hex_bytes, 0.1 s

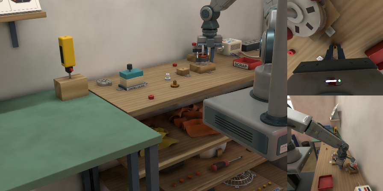R 287 435 1575, 0 100 0, 100 0 -6, 14. Camera 1252, -2 35 94, 100 4 0

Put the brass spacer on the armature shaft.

80080079A800800800FF2
